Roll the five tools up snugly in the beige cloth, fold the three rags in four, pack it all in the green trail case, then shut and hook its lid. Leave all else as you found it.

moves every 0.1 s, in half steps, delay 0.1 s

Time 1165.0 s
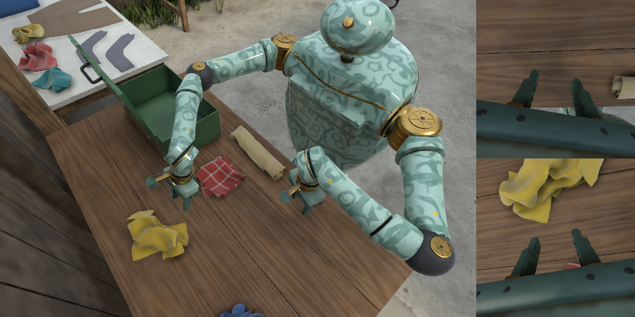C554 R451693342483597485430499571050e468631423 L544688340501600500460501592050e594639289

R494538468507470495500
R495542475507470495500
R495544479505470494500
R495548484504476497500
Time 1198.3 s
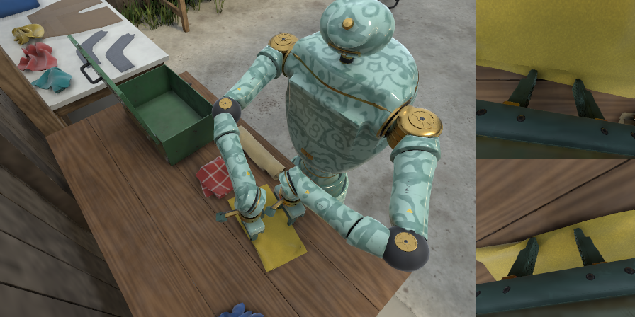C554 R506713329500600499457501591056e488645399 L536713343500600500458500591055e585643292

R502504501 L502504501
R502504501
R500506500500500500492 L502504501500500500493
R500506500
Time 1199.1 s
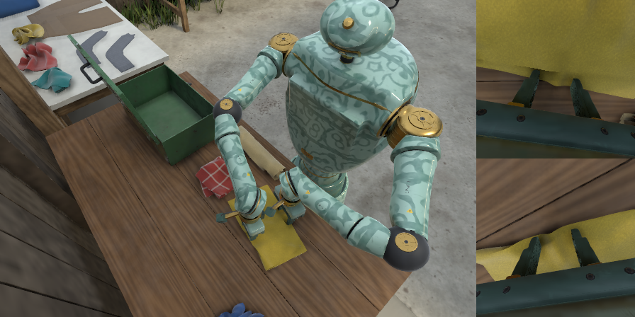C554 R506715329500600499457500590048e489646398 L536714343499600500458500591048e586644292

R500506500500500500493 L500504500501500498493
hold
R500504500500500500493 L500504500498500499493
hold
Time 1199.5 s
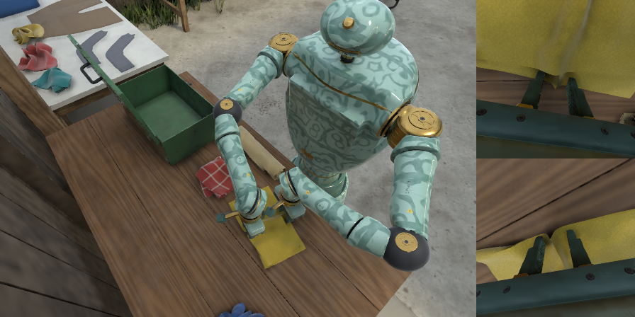C554 R506715329500600500457500590035e489646398 L536714343499600500458499591034e586644292

R500506500500500500492 L503504499500500500492
hold
R501504503500502500493 L501504498501500498493
hold
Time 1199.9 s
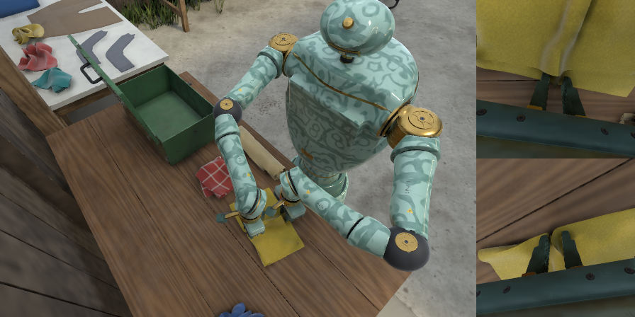C554 R506715329500600499457500590021e489646398 L536714343499600500458500591020e586644292

R500506500500500500493 L500504500500500500493
R500506500500498500493 L500504500500500500493
L502504501500500500495
hold
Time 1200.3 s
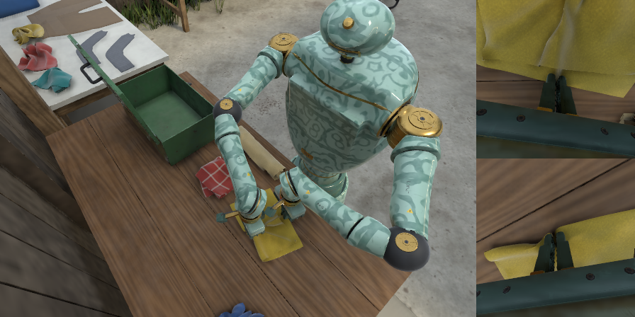C554 R506715329500600499458501591006e489646398 L536714343499600500458499591004e586644292

hold
hold
R499504502
hold
hold
R500506500
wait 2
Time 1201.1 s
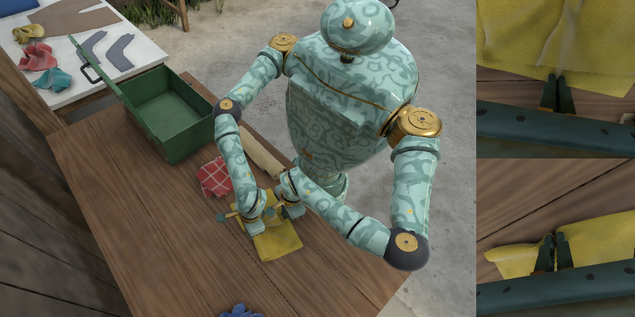C554 R506715329500600499457501591006e489646399 L536714343499600500458499591002e586644292

L501506498
hold
hold
L500504500
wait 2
R499504502
hold
R500506500
hold
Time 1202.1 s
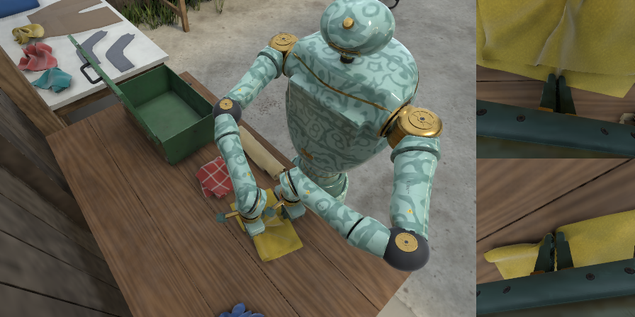C554 R506715329500600499457501591006e489646399 L536714343499600500458499591002e586644292

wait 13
L503506499
hold
L500504500
hold
hold
hold
hold
hold
hold
L503506499
hold
L500504500
hold
hold
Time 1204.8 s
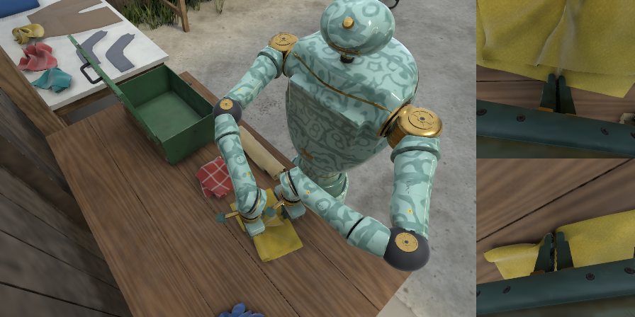C554 R506715329500600499457501591006e489646399 L536714343499600500458499591002e586644292

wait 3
L503506499
hold
hold
L500504500
hold
hold
R499496502 L501496498
R500488500 L501488498
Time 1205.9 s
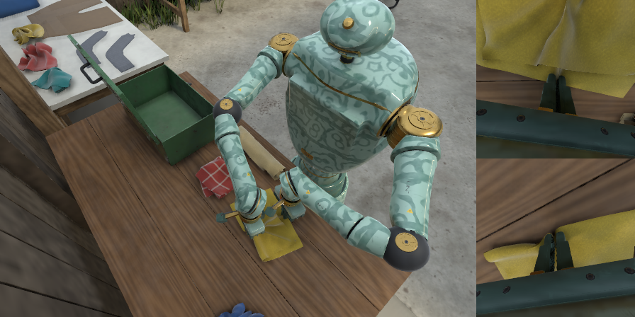C554 R506715329500600499457501590006e489646399 L536714343499600500458499591002e586644292

R500478500500502500495 L500478500499500497500
R502468501 L501470503
R499466502 L501468503
R499470502503500499500 L500470500
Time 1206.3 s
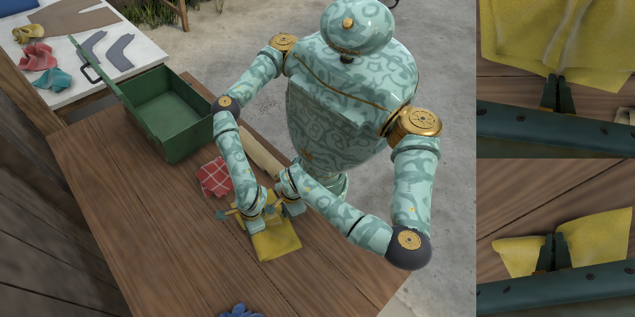C554 R506709329500600499458501591003e488643399 L536709343500600500458500591002e585641291

R500474500 L500476500
R502482501 L502484501
L500490500
R500496500
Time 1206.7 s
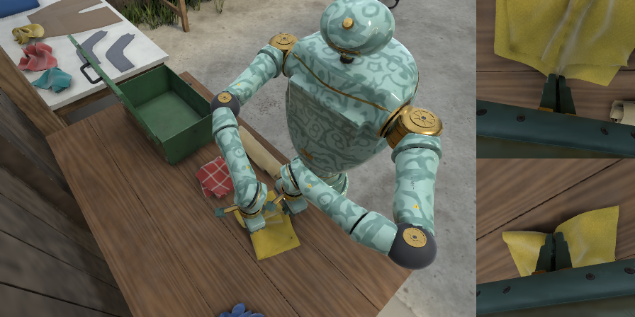C554 R506705329500600500458500591003e488640398 L536705343500600500458500591002e585637291

hold
hold
hold
R500484500 L501486503500498500500
R500464500500498500500 L502470501
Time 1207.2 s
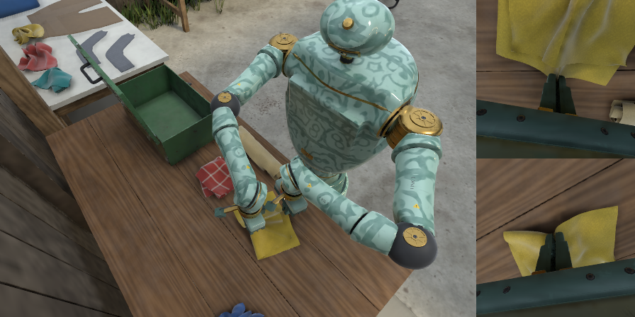C554 R506705329500600501458500591003e488640398 L536704343500600500458500591002e585636291

R503448499500496500500 L500454500500496500500
R504442497500496500500 L500444500
R505440494500494500500 L500440500500496500500
R505440489499490502500 L499442497500492500500
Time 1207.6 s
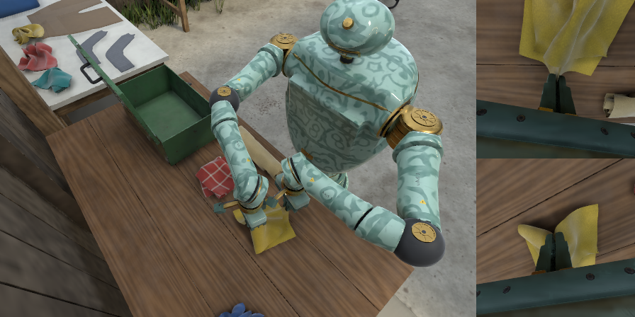C554 R506695328500600500456500590003e487634398 L536695343500600500456500590002e586630291

R508442479499484502500 L498442495500484500500
R512448472500480500500 L499444493500478500500
R512460472500482500500 L500456491500480500500
R508472479500486500500 L499470493500486500500
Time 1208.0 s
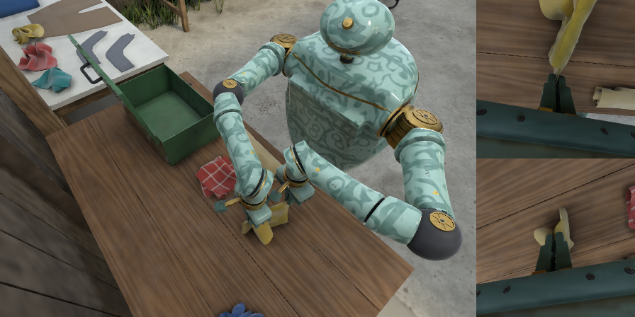C554 R508683324500600500447500585003e492626395 L536683341500600500447500585002e587620291

R504486488 L499484497
hold
hold
hold
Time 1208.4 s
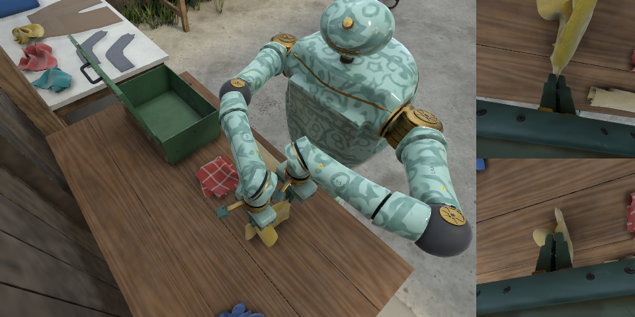C554 R509680321500600500442500581003e496624393 L535679340500600500442500581002e589617291

hold
R501512503500498500500 L498512504500496500500
R498526504500494500500 L496524507500494500500
R494534508498492499500 L492532512500494500500
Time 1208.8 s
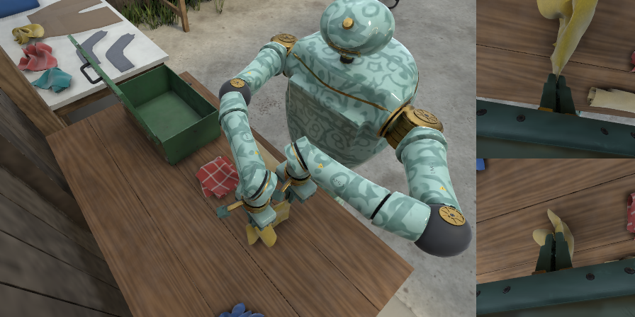C554 R509680321500600500441500581003e496624393 L535680341500600500441500581002e588617292

R491534513498492499500 L486532518500494500500
R486528520496496498500 L481528524496494498500e459516515
R480522526496498496500 L479524528496498496500e448514523
R477518533494500495500 L475520532494500495500
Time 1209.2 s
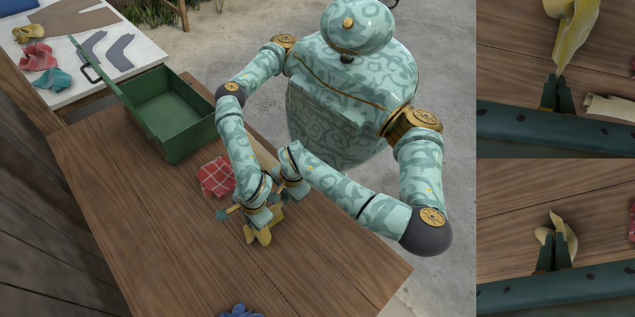C554 R507688324501600499438501578003e491628396 L532687344501600499437501578002e582621293

R473520536494500495500 L474518534493500496500
R473518536494500495500 L474518534493500496500
R477520533494500495500 L477520531494500495500
R478522529494500495500 L478522529494500495500
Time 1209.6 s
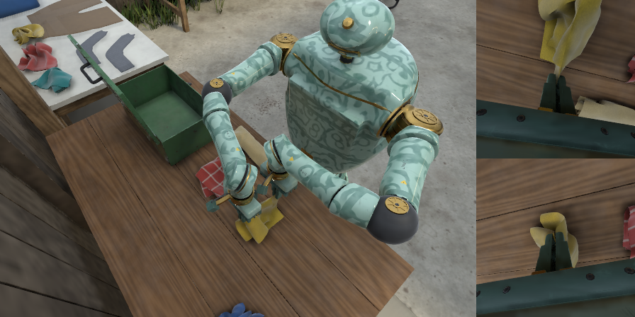C554 R501692331504600494438508578003e481632405 L527691351505600494437508578002e570622300

R478526529494498495500 L478524529493500496500
R478526529494498495500 L478526529493500496500
R479526528494500495500 L478526529494500495500
R480528526494500495500 L479528528494500495500
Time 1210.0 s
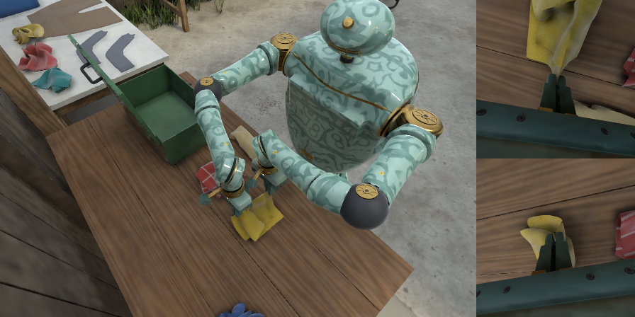C554 R496697337508599489438514577003e474637413 L522697357509599489438514577002e560623308

R480530526494500495500 L480528526493500496500
R480530526494500495500 L481530524493500496500
R483530525494500495500 L484530523493500496500
R485530521494500495500 L485530521495500497500
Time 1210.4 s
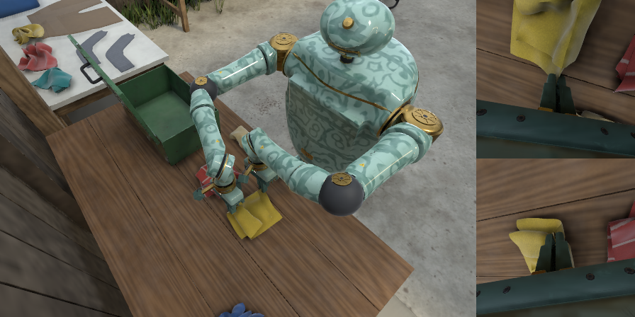C554 R492704342512598484439520576003e469642422 L517703363513598484438521576002e551627316

R488528519494500495500 L486528518496500496500e479528528
R490522515 L489522512
R493516510496500498500 L492516512496500498500
R497508505 L497508505
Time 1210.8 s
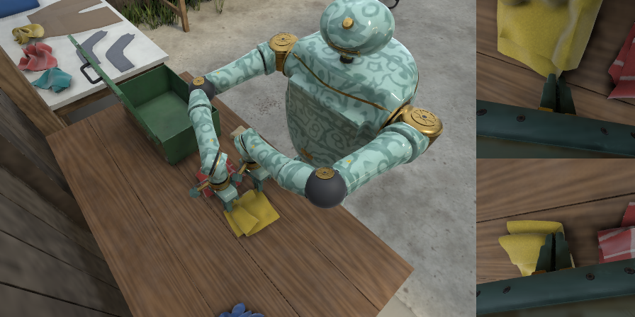C554 R488710346516597480440525576003e467647428 L514709367516597481439525575002e547632322

hold
hold
hold
hold
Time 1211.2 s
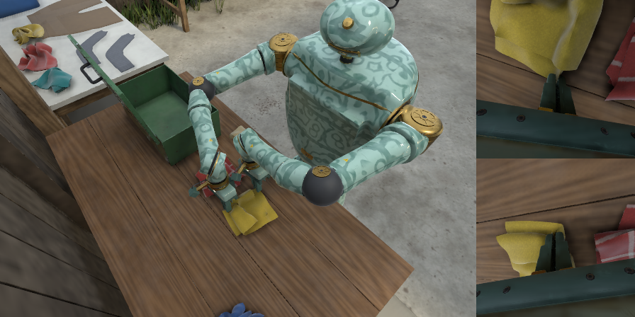C554 R488711347516597479440526575003e466648429 L514710367517597480439526575002e546632324

R502500501500500500540 L499500502500500500540
R502500501500500500540 L500500500500500500540
R500500500500500500521 L502498501500500500534
R500498500 L502498501
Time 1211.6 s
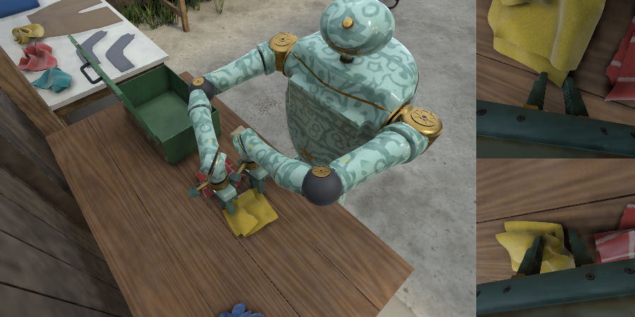C554 R488711347516597480440526575043e466648429 L514711367517597480439526575041e546632324

hold
hold
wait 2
R497482505502500501500 L496484507502500501500
R493466510504500502500 L493466514504500504500
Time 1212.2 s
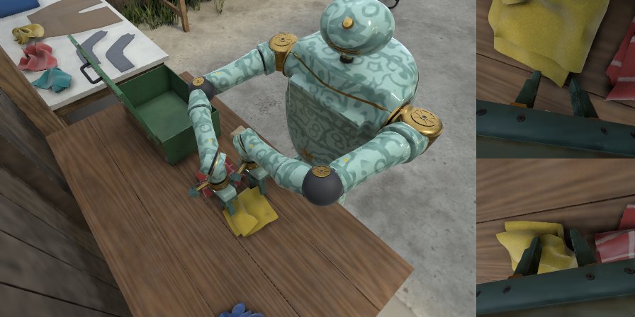C554 R488711347516597480440526575045e467648429 L514710367517597480439526575044e546632324

R488452514504500504500 L494454517505502507500
R485448517508500506500 L498450517507502508500
R478448516513500509500 L504448513512500508500
R474452516516500513500 L512452511517500511500
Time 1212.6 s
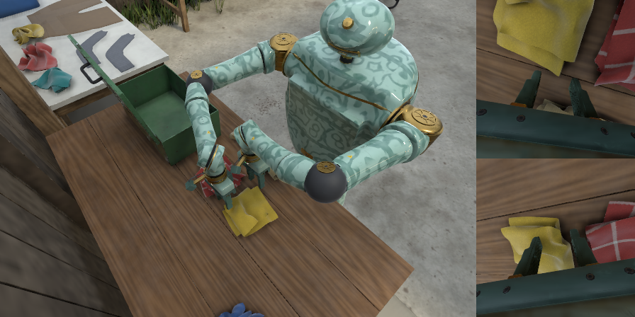C554 R485702349513598483439521576045e465642430 L513702370512598484439520577044e547627323

R470456514518500514500 L521458506518500514500
R469460513518500514500 L527462505516500513500
R473468509514500512500 L524472501512500511500
R479480505510500507500 L521482499510500507500e526504471
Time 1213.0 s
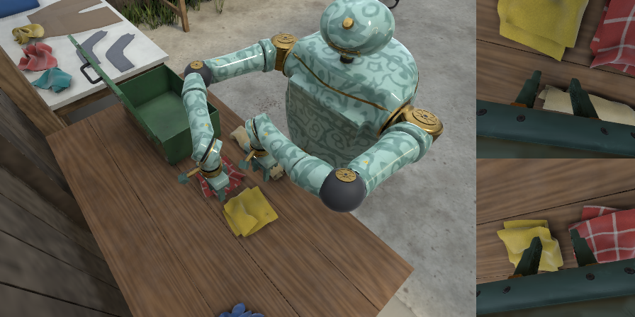C554 R479693353504600495438506578045e466631427 L517692372503600496438505578044e553622315

R489490504 L512492499e516506481
R496496503502500501500 Le505502494
hold
hold
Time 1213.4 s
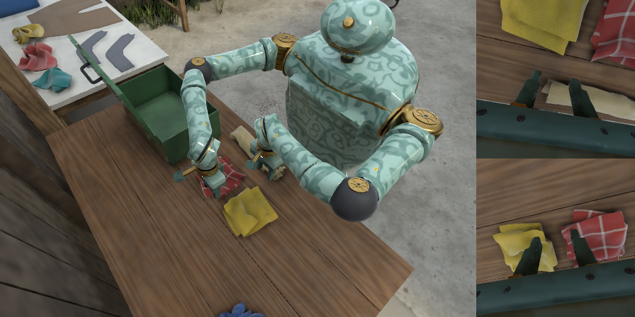C554 R476690353501600500438501578045e467628426 L519690372500600500438500578044e557623311

hold
hold
R502500501
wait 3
B500503500
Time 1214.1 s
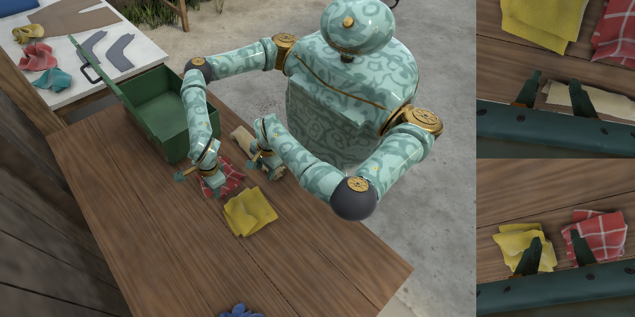C554 R476690353501600500437501578045e467628425 L519690372500600500438500578044e557623311

B500512500
B501525500
L504498496 B502538500
B502548500
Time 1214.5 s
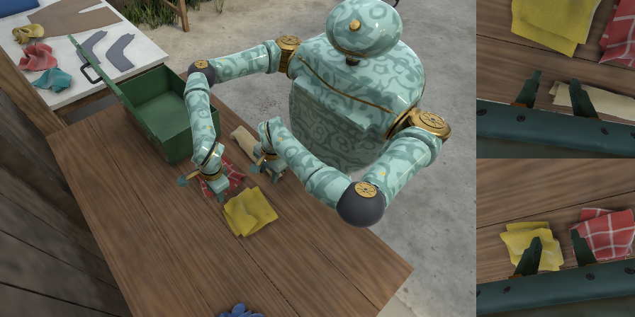C554 R480690348501600499437501578045e470628421 L523690366500600500438500578044e560623307

B502555500
R503498499 B502559500
B502559500
B501555500
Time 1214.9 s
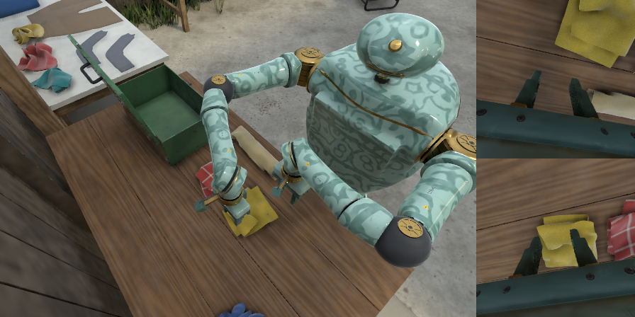C554 R495690328501600500437501578045e483628403 L538690347500600500438500578044e573623288

B501548500
B501538500
B501525500
B501512500
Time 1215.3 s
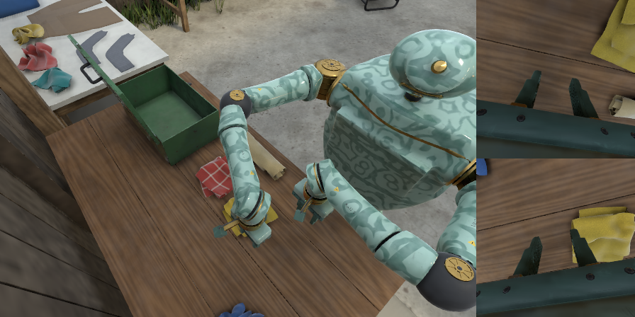C554 R507690313500600500437500578045e496628386 L549690331500600500438500578044e586623272

R497500505500500500500
hold
hold
hold
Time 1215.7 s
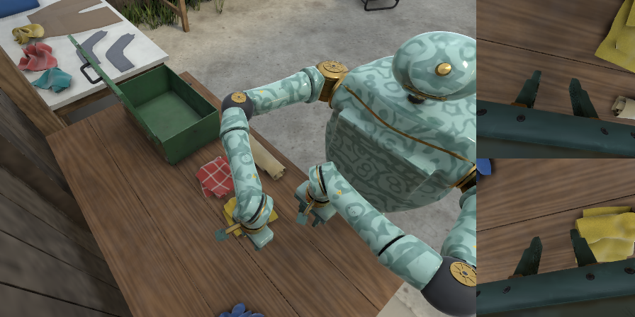C554 R507690312500600500438500578045e498628384 L550690330500600500438500578044e587623269

R502498505 L509494473499500502505
R501496512500498500500 L518490442499502502500
R502494514500496500500 L526488414499502502500
R504494518500494500500 L526488401497502501500
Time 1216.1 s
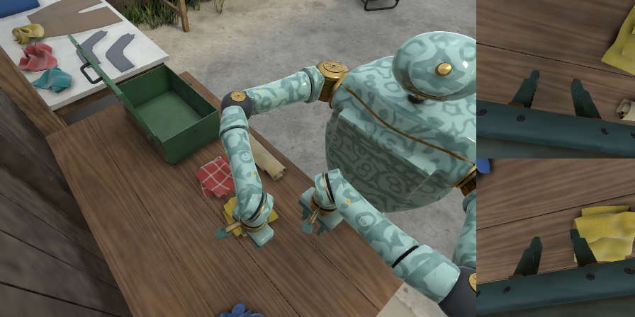C554 R507690313500600500437500577045e497628385 L552689322499600500439500579049e592622265

R503494520500494500500 L518490397496504503500
R503494521500494500500 L510492402496504503500e571512457
R503494521 L501494409496502503500e558516469
R503494521500496500500 L491496417496502503500
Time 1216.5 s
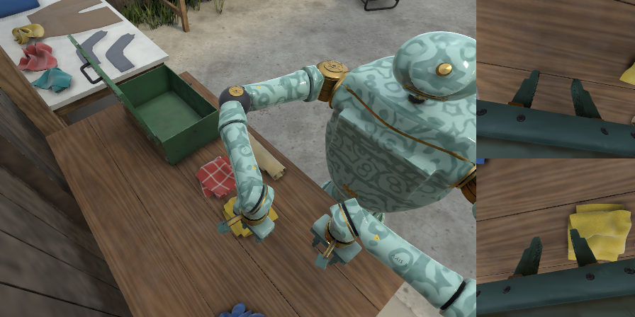C554 R508689318500600500433500575045e496627389 L555687301496600498440499580049e609623254

R503494520500494500500 L475498429496502503500
R502494519500494500500 L464500439496504503500
R501494521502494501500 L452502449496504503500
R503494521 L445504454496502503500
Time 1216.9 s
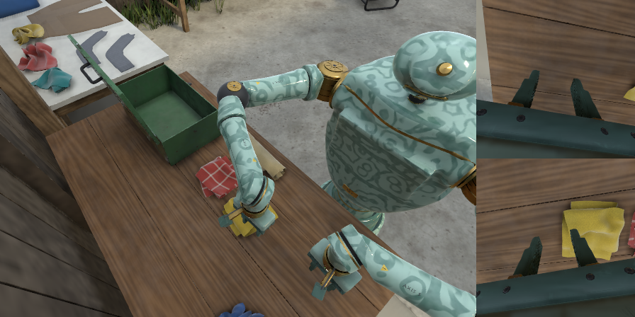C554 R508688322500600500431500572045e494626393 L549687286494600496442500582049e615626251

R503492520501496498500 L439508453496502504500
R503492520501494498500 L432512452496502504500
R502494519500494500500 L427514454496502504500
R501494521500494500500 L422518454496502504500
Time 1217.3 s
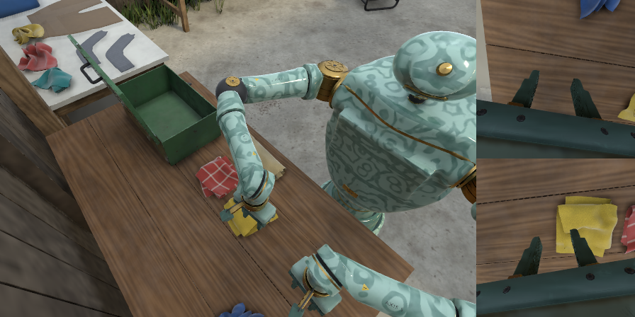C554 R508686326500600500428500569045e493624396 L535689275493600494443500582049e609629253

R502494519 L422518458496502504500
R503496517500496500500 L428518466
R503496513 L439516474496500504500
R502496510500498500500 L451512482
